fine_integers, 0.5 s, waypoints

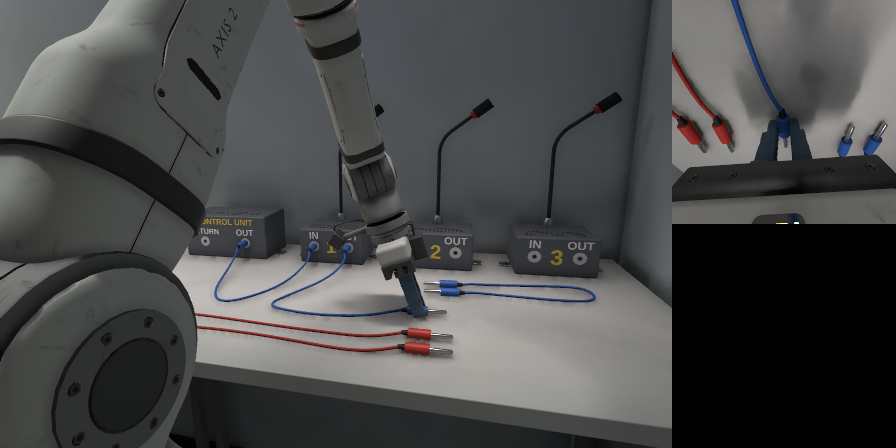R 489 -257 15, -7 -33 -94, 99 -17 -1, 14. Camera -120 -154 288, 98 4 -22, 3 -100 -3
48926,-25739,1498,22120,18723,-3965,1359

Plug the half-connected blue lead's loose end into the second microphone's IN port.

50098,-25911,7614,20504,20264,-3712,40
